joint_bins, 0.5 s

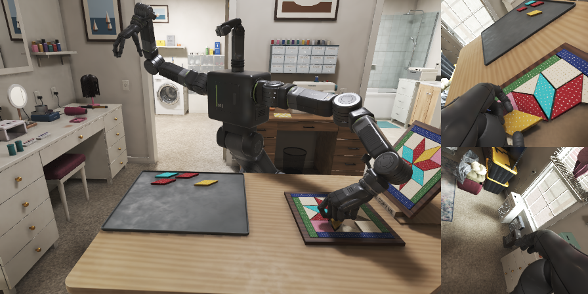R joints 133 69 -68 97 95 -115 29, 342 -392 475, 0 0 -100, 100 0 0, 96, tips 15 -12 123, 21 106 124, 4 106 125, -13 107 122, -28 104 102. L joints 83 86 -106 48 145 -80 -98, 308 648 25, -8 -8 -99, -65 76 -1, 21, tips 16 -22 107, 17 -71 108, 6 -45 65, -10 -41 57, -22 -41 52. Torso joints 293. Base. Camera 1059 851 514, -69 -63 -35, -67 74 1

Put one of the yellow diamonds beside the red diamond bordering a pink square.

128 128 128 128 128 128 128 255 128 128 128 128 128 128 128 128 128 128 128 128 128 128 128 127 128 128 127 129 128 127 16 128 128 128 128 128 128 128 128 128 128 128 128 128 128 128 128 128 128 128
